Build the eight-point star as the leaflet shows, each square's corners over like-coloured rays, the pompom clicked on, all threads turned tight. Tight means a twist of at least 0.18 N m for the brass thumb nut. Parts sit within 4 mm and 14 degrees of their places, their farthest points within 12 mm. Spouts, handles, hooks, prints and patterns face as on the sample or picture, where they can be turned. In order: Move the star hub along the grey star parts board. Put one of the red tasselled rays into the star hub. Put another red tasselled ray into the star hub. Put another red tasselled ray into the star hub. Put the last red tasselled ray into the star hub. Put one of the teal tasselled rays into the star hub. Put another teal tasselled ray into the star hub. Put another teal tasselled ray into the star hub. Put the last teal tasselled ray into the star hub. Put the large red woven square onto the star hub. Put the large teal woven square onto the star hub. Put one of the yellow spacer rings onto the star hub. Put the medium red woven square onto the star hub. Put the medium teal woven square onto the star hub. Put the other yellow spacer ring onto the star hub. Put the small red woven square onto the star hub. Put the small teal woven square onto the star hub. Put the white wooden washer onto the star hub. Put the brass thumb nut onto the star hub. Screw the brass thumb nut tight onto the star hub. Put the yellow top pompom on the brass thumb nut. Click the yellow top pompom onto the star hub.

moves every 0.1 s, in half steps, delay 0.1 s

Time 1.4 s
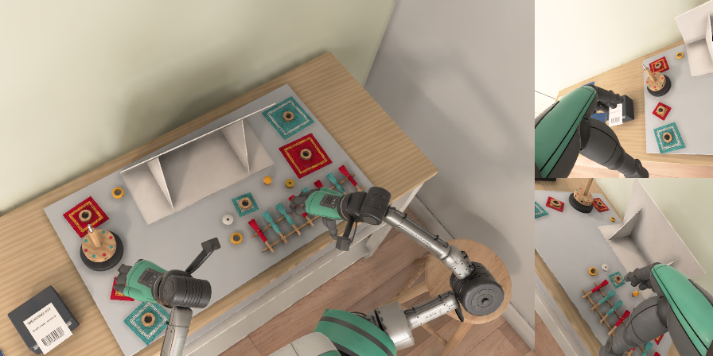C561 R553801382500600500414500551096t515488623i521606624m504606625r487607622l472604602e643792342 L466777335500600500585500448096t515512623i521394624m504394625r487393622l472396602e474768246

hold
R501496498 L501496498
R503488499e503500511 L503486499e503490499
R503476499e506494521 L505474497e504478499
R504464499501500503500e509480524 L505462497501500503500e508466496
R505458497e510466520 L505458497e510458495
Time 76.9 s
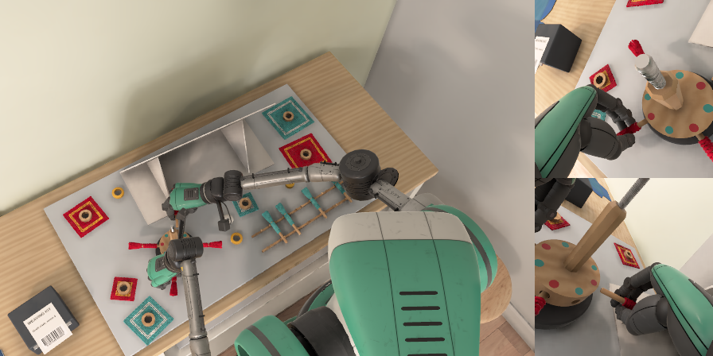C561 R465850408471595505405471492000t516551618i526549623m505549621r490543556l478542552e580779405 L467850366529596501596471505006t514465624i528445625m508444625r490457556l478458551e496817285

R502498492i496484493 L503498505
Rt501491506i503499501m503505505r500497510l501497509 Li492517492
Rt501491506i502499501 Lt507460479i495519491
Rm503504504
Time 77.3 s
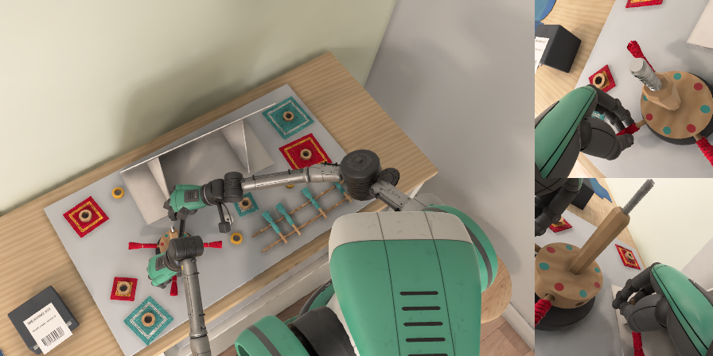C561 R465850407471595505405471492000t515552619i524550625m503547621r490542558l478540553e580779405 L467850367529596501596471505007t512465624i523444625m505443626r490457556l478458551e496816286

R502500501t500499500i497493498m501500500r500500501l500501501 Lt507464482i500518492m500518490
R507504498t501512494i495487495m500494497r500500497l501501498 Lt506468486i504516494m500516492
R513508498t502518491i495484493m499492495 Lt505472488i504514494m500514493
R518510497t501515493i496486494m499493496r500500497l501500497 Lt504475490i502512496m501513494
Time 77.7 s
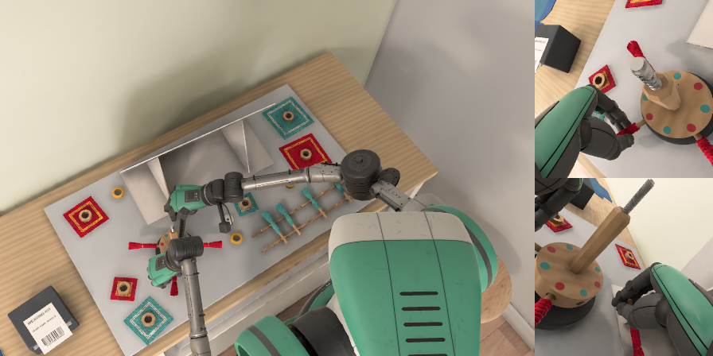C561 R466850407471595504405471492000t516550621i524553626m506548623r490540565l479539559e581779405 L467850366529596501596471505007t513465624i519444625m505444626r490457556l478458551e496816286

R518512497499500497500t501512494i496488495m500495497r500500497 Lt503476491i499510496m502512494
R518512495499502496500t501510495i495491496r500500497l500500498 Lt503478492i498509497m500512494
R518512497499502491500t501509496m500496498r500500497l500500498 Lt503479492
R517512499498504487500t501509496i496490496r500500497l500501498 Lt503479493i498508497m500511495
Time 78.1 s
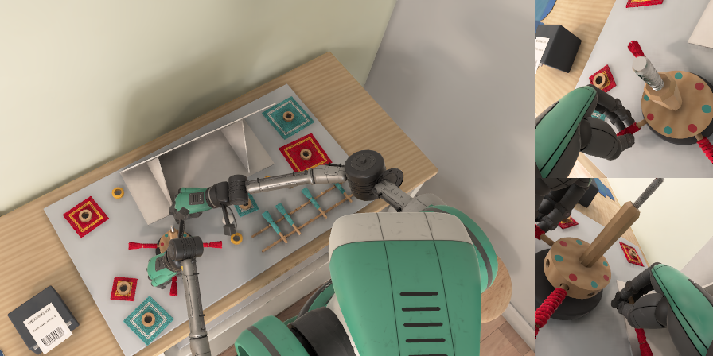C561 R469853406472596504404472493000t517552621i525551626m506548623r490540561l479539555e584781406 L467850366529596501596471505007t513466625i524444625m506443626r490457556l478458551e496816286

R513510498497504484500t501508496l500501498 Lt503480493
R514510496494506479500t501508496m500497498r500501498l500501498
R513510498495506477500l500501498
R513510500494506479500i497490496
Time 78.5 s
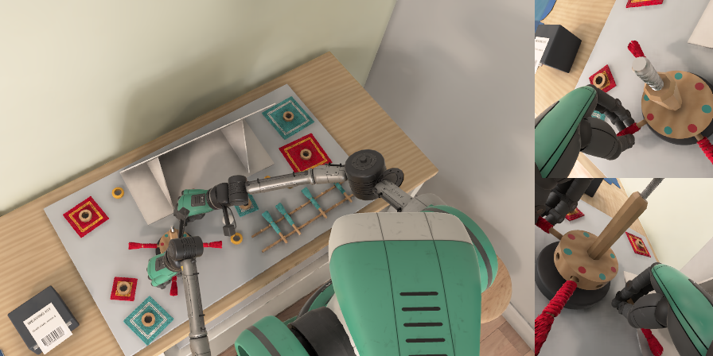C561 R472855405481598503402481495000t516552621i525552626m505548623r490540558l479540553e583780406 L467850366529596501596471505008t513466625i524444626m506443626r490457556l478458551e496816286

R513510500497504482500t501506497i497491496m500498499r499501499 Lt503480493
Rt500497500i499498498m501504501r500500502l500500501
R502500501499500496500t499483503i500510500m501514502r500499504l500499503
Rt499475503i499515500m501517502r500499508l501498507
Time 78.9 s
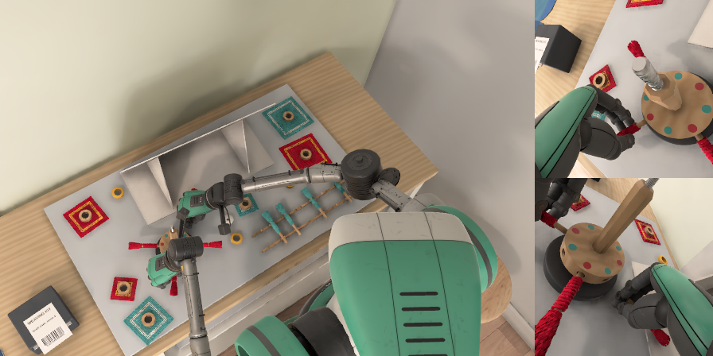C561 R476857405495600500400495499000t516551621i525552626m505548623r490541557l478541552e580779406 L467850366529596501596471505008t514466625i524444626m506443626r490457556l478458551e496816286

Rm501518503l500499504
Rt499486502i499508500
Rt500495501r500500502l500500502
hold
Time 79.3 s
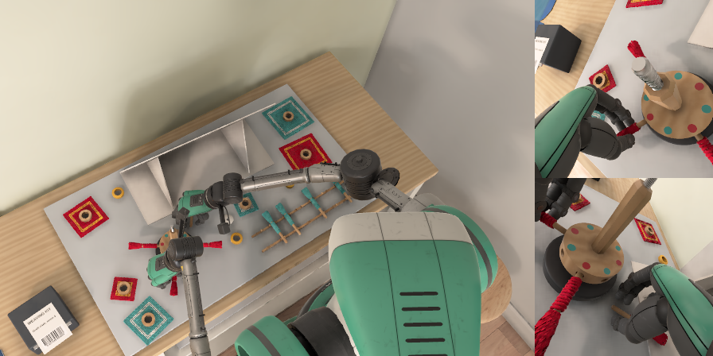C561 R476857405495600500400495499024t515528624i524566625m507567625r490540565l478540557e580779405 L467850366529596501596471505008t514466625i524444626m506443626r490457556l478458551e496816286

hold
hold
hold
Lt504481493
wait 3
R500500500
hold
hold
R501500509502502501500t500503500i500497500m500497500
R500500519504502501500t500507499m499498500
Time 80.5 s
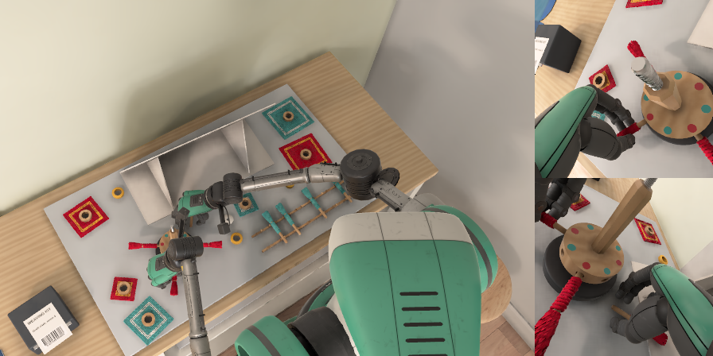C561 R475857405495600500400495499027t515526625i524568625m507568625r490540566l478539559e580779405 L467850366529596501596471505008t514466625i524444626m506443626r490457556l478458551e496816286

R501500532506504502500t500502500
R499500535508504502500m500499500
R501500536508504500500
R502502534508504500500
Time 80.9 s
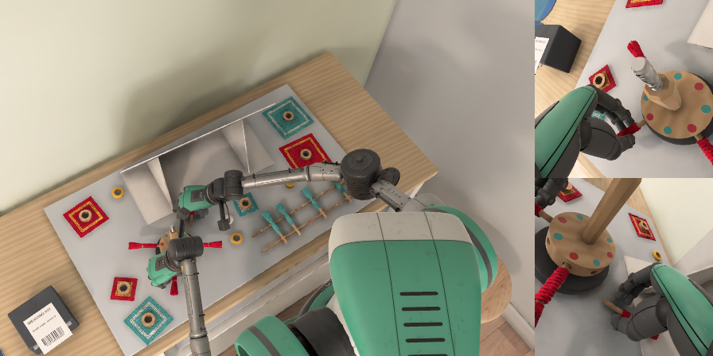C561 R475857410494600504400494501021t515529624i524565625m506566625r490540566l478539559e580779406 L467850366529596501596471505008t514466625i524444626m506443626r490457556l478458551e496816286

R501506523
R501510511502502501500
hold
hold
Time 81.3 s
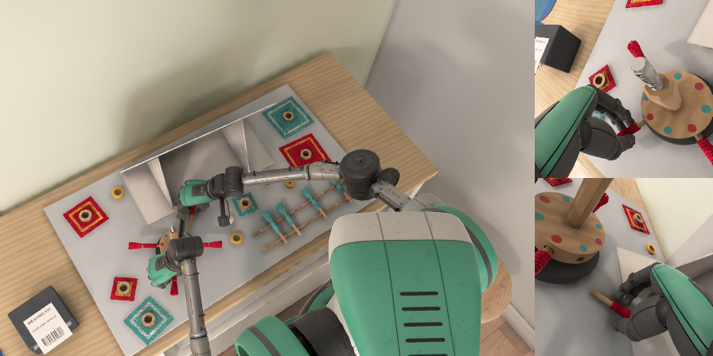C561 R476858415494600508400494503021t515529625i524565625m506565625r490540566l478539559e580779405 L467850366529596501596471505008t514466625i524444626m506443626r490457556l478458551e496816286

R500502500
Lt505480493m499511494
Rt500503500i500497500m500497500
R498502499501500498500t500505500i500495500m500495500
R498500499499500496500t500506500i500495500m500495500
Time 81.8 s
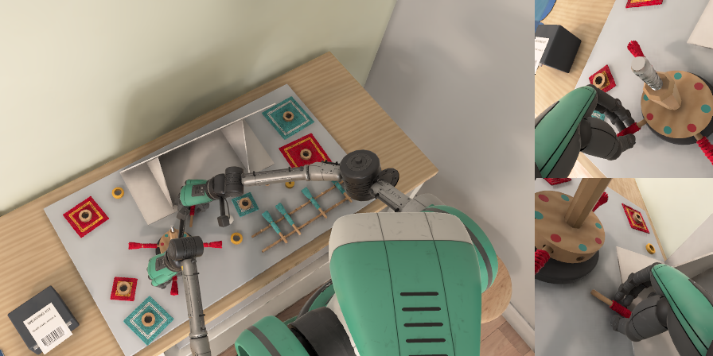C561 R476858415494600508400494503019t515529625i524563626m506563625r490540566l478539559e580779405 L467850366529596501596471505008t515466625i524444626m506444626r490457556l478458551e496816286

R498500499499500496500t500507500i500494500m500495500
R497500501t500507499i500494500m500495500
Rt500501500i500498500m500495500
Rt500506498i499497499m500499499
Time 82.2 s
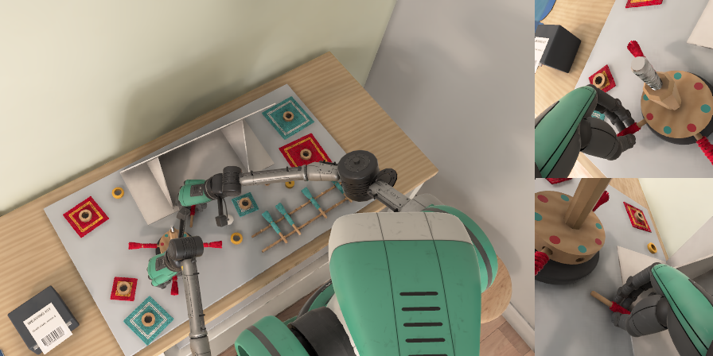C561 R475858415497600508400496503010t515533625i524558626m507558626r490540566l478539559e578779405 L467850366529596501596471505008t515466625i524444625m506444625r490457556l478458551e496816286

Rt501512497i499495498m499497498r500501498l500500499
Rt501517494i498493497m499495496r500500497l501500497
Ri498492497m499493497r500500497
Rt502516495i498491497r500500497l501501497
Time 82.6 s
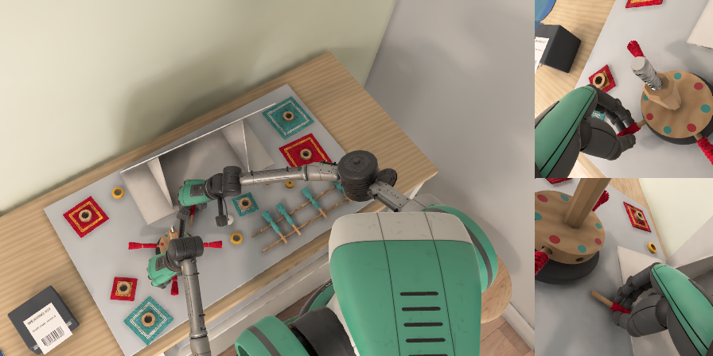C561 R475859415497600508400496503008t515535625i524558626m506558625r490540564l479539557e578779404 L467850366529596501596471505008t515466625i524444625m506444625r490457556l478458551e496816286

Rm500492497r500500497
Rr500500497l500500498
Rt502514495i499492497m500494497r500500497l500500498
Rt501512496i499494498m500495498l500500498
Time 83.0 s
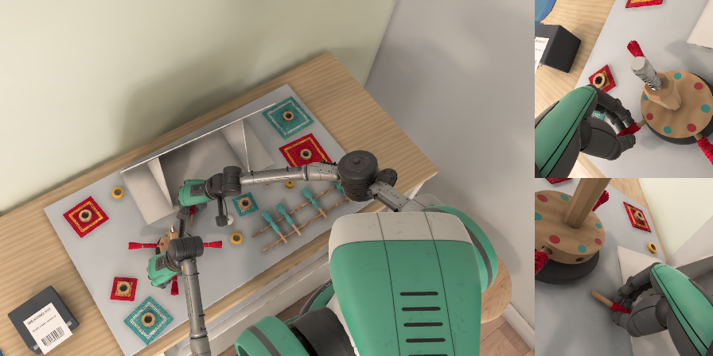C561 R475859415497600508400496503008t515535625i524558626m506558625r490540560l479540554e578779405 L467850366529596501596471505008t515466625i524444625m506444625r490457556l478458551e496816286

Rt501510497r500501497l500501498
R500502500t501509497i499495498m500496498l500501498
R500506500t501509498i499496499
Rt501508498m499497499r499502500
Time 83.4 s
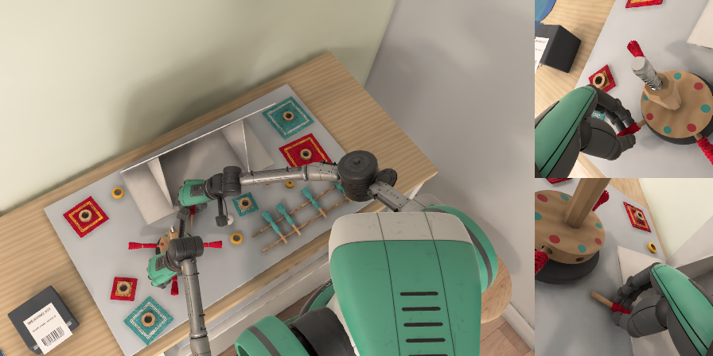C561 R475859415497600508400496503009t515534625i524557626m507558625r490541557l479541552e578779404 L467850366529596501596471505008t515466625i524444625m506444625r490457556l478458551e496816286

Rr499501501l500500501
Rt501507498
Ri500497499m500497499r500500502l500499502
Rt502508498i500496499l501499502
R502502501t502513497i499494498m500495498l501500501
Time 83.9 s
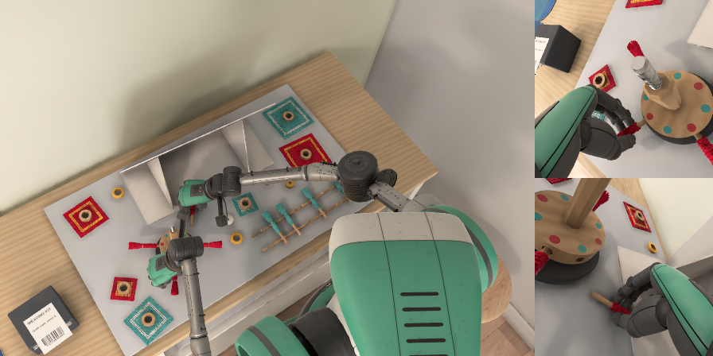C561 R475859415496600508400496503009t514534625i524558626m506558625r490542559l478541553e578779404 L467850366529596501596471505008t515466625i524444625m506444625r490457556l478458551e496816286

R502500501t502515495i498493497m500493497r500500499l500501499
Rt502515495i498492497r500501498l500501498
R500498500r500501497
R500488500l500500498
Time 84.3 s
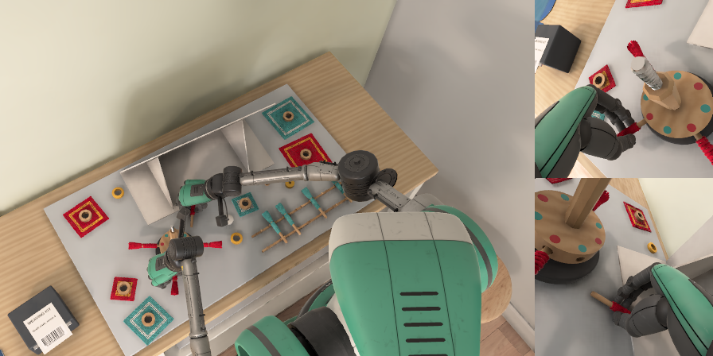C561 R475859415497600508400496503008t515535625i524558626m507558625r490542558l478541552e579779405 L467850366529596501596471505008t515466625i524444625m506444625r490457556l478458551e496817286

R499476502e503482511 Lt503480493m499510495
R496470501499500502500
R493470496499498504500
R484474491497496510500
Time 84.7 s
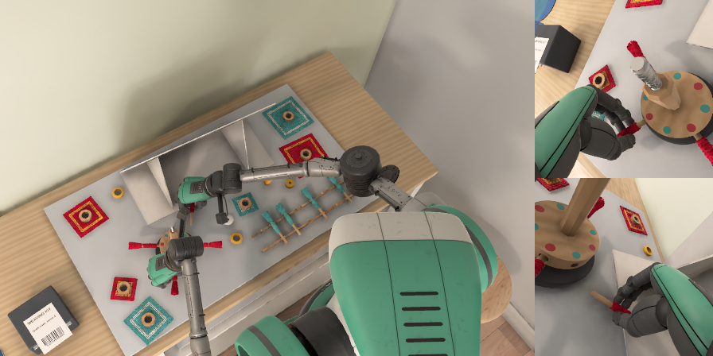C561 R475854415496600507400496503008t515535625i524558626m507558625r490543556l478541551e579776406 L467850367529596501596471505008t514466625i524444625m505444625r490457556l478458551e496817286

R476480488493494515500
R471488485493492517500
R471492485493492517500
R471492485493492517500
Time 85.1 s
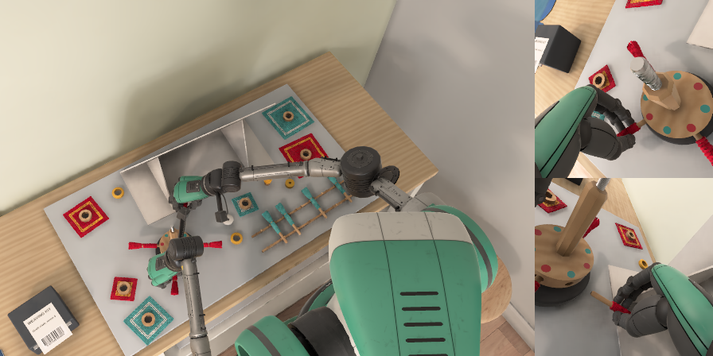C561 R470850413486599503401486499008t515535625i524558626m507558625r490543556l478541551e579777406 L467850367529596501596471505008t514466625i524444625m505444625r490457556l478458551e496817286

R477494486493494515500
R486498491
R494500498499498504500
hold
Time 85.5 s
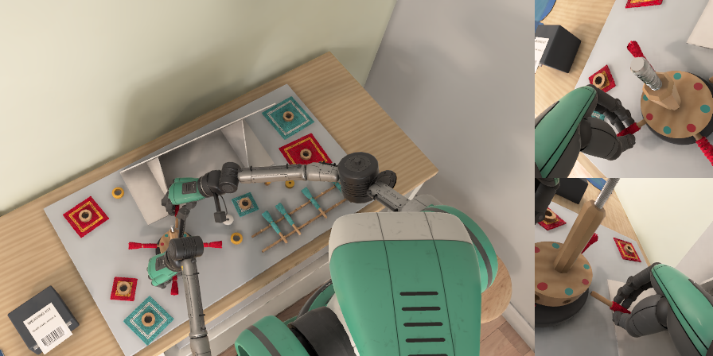C561 R466849410478598499403478496008t515535625i524558626m507558625r490543556l478541551e578780404 L467850367529596501596471505008t514466625i524444625m505444625r490457556l478458551e496817286

hold
R508498502500508500500 L496500501500514500500
R513498504500516500500e515482519 L489500501500528500500
R520500504500522500500e523486520 L483500501500538500500
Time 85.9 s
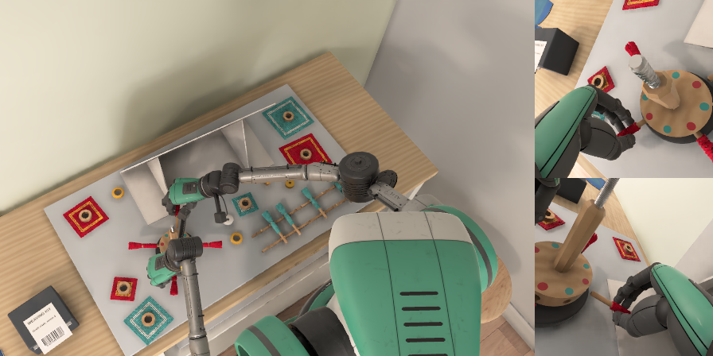C561 R466849411478597500403478499008t515535625i524558626m507558625r490543556l478541551e579780404 L466850367529596499596471499008t515466625i524444625m505444625r490457556l478458551e496816285

R523500501500526500500e529506513 L480500502500538500500
R527502500500530500500e538526506 L476498503500536500500m501507497
R528500498500532500500 L474498504500534500500
R528500496500534500500 L470498507500534500500
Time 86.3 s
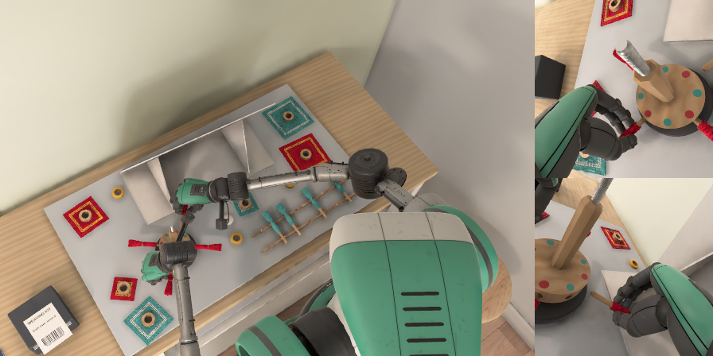C561 R472849411478598504404478517008t515535625i524558626m507558625r490543556l478541551e585780407 L464850367528596491592470474008t517468625i524444625m506447624r490457556l478458551e491814282

R530500493502536501500 L469500511502534501500t500478493m499504498
R530502491502536501500 L471500514502534501500
R527502488500534500500 L472498514502534501500
R527502488500534500500 L474498515500534500500
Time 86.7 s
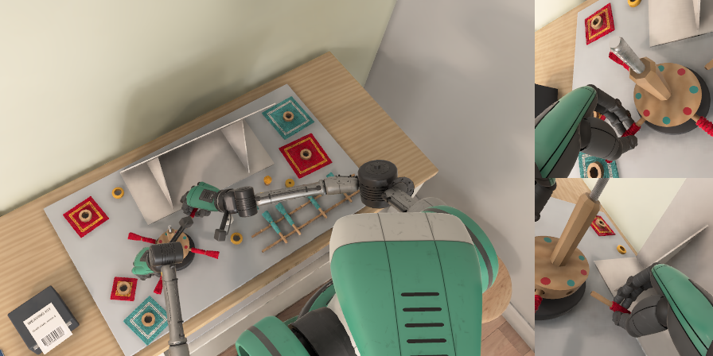C561 R478849409479597509411477540008t515535625i524558626m507558625r490543556l478541551e592789405 L459850368525596485583470453008t516469625i524445625m506448624r490457556l478458551e486812281

R525500487500532500500 L476498516500534500500
R523500486500530500500 L478498516502532501500t499477492m500502499
R519500485500528500500 L484498516502528501500
R516500484501524498500 L486498517502524501500
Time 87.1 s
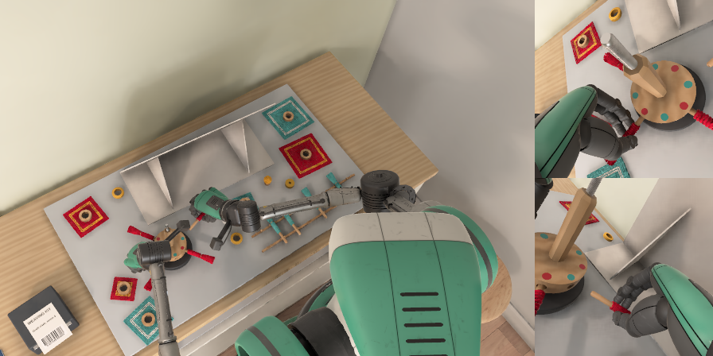C561 R483849407481597513421477557008t515535625i524558626m507558625r490543556l478541551e595794402 L455850370522595480572470437008t517469626i524444625m506448624r490457556l478458551e482809282

R512500487501520498500 L489498515502522501500
R506502494500512500500m499492496l500501500 L492500512m500501500
R503502499500504500500
hold
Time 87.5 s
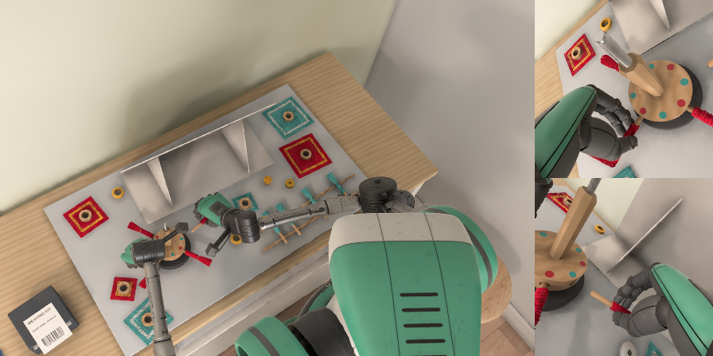C561 R485849404483597515430478568008t515535625i524558626m507558625r490543556l478542551e594797399 L453851371519596477563471428009t516470626i524444625m506448624r490457556l478458551e480808283

R499500502 Lt498476492m501500500
hold
L500498506
hold
R499502504
hold
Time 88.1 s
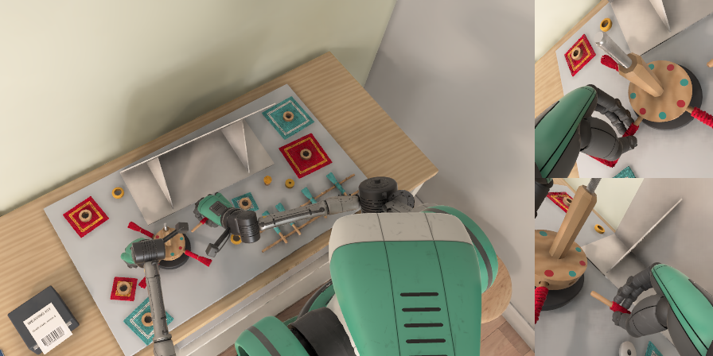C561 R485849404484597515430478568008t515535625i524558626m506558625r490543556l478542551e594797399 L453850371519596478563471428009t516470626i524444625m507448624r490457556l478458551e480808283

R499500502
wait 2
R490500505500494500500 L501498504500494500500
R482500509500488500500e491486510 L501498503500486500500
R475500513500482500500 L502498501500480500500
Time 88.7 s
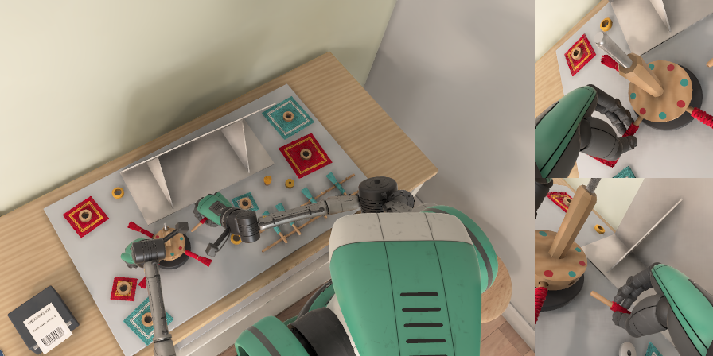C561 R485849405484597515429478566008t515535625i524558626m506558625r490543556l478542551e594797399 L453850371519596478564471429009t515469625i524443626m507447624r490457556l478458551e480808283

R472500514500478500500 L503500499501476498500
R471500514500476500500 L505500497501474498500
R471498512500478500500 L505500497500474500500i498510496m499506497
R471498512500478500500 L505500497500474500500
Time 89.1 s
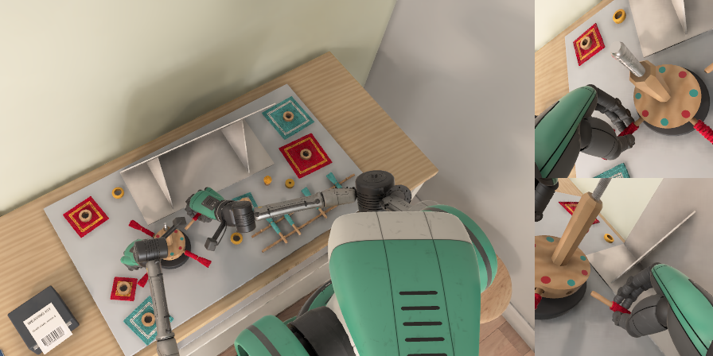C561 R479849408482597513420478556008t515535625i524558626m506558625r490543556l478542551e591794401 L453850371523596482575471440008t513466625i524442626m507444626r490457556l478458551e482809284

R472498510500478500500 L506500495500474500500
R478498504499484502500 L504498495500476500500
R487498496499492502500 L503498497500480500500
L501498498500488500500t504481493m499509496
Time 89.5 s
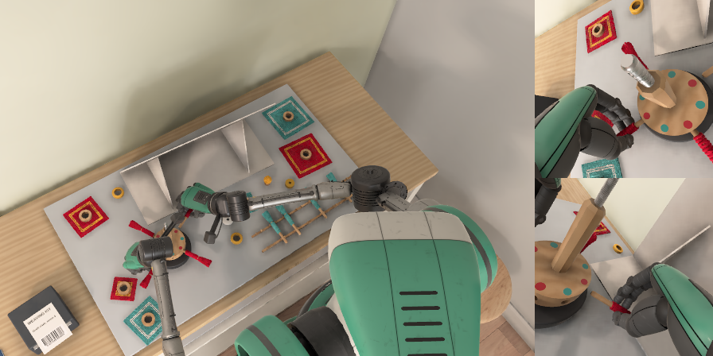C561 R473849409480597510413477544008t515535625i524558626m506558625r490543556l478542551e588791402 L454850371526596486584471455008t512465624i524443626m507443626r490457556l478458551e484811285

hold
hold
R498500499
hold
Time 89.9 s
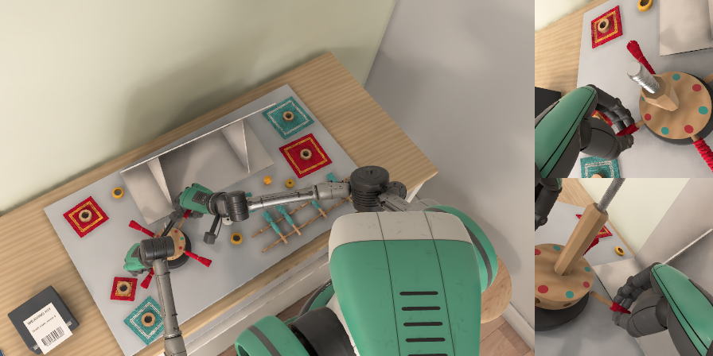C561 R473849409480597510413477543008t515535625i524558626m506558625r490543556l478542551e587791402 L454850371527596487586471459008t512465624i524443625m507443626r490457556l478458551e485811285

R501500498 Lt505481493
R503500497498500499500
R504500495
R500500492497500501500
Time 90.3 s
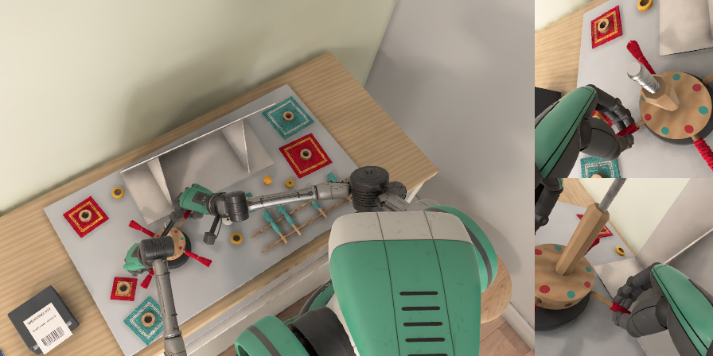C561 R473849408480597509412478543008t515535625i524558626m506558625r490543556l478542551e587791402 L454850371527596487586471459008t512465624i524443625m507443626r490457556l478458551e485811285

R499500491 Lt506481493i497510496
R497500491
R496498492
R496498492
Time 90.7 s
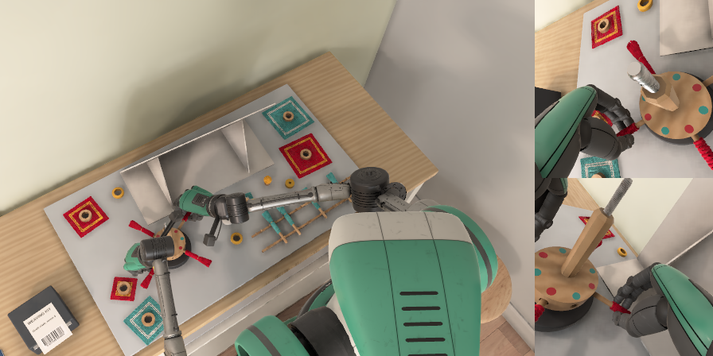C561 R473849407479597509413477543008t515535625i524558626m506558625r490543556l478542551e587791401 L454850371527596487586471459008t513465624i523443625m507443626r490457556l478458551e485811285

R498498493
hold
R499500496t503514496m499493497 Lt507480494m499510496
hold
